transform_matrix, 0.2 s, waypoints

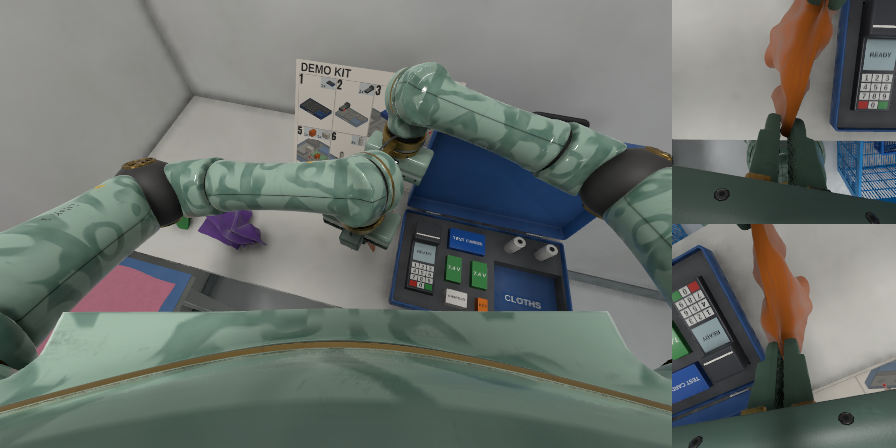R 398 -100 212, -15 8 -99, 46 89 0, 3. L 303 -46 213, 16 -7 -98, -45 -90 -1, 9. Base. Head 0 63. Camera 95 0 670, 45 0 -89, 0 -100 0
right matrix: -0.877 0.456 -0.151 0.398 0.449 0.890 0.079 -0.100 0.170 0.002 -0.985 0.212; gripper: 0.003
left matrix: 0.881 -0.445 0.158 0.303 -0.439 -0.895 -0.073 -0.046 0.174 -0.005 -0.985 0.213; gripper: 0.009
base: 0.000 0.000 0.000
head: -0.001 1.100

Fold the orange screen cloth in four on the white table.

right gripper: 0.005
left matrix: 0.882 -0.445 0.157 0.303 -0.439 -0.895 -0.073 -0.046 0.173 -0.005 -0.985 0.213; gripper: 0.005
base: 0.001 -0.002 -0.103
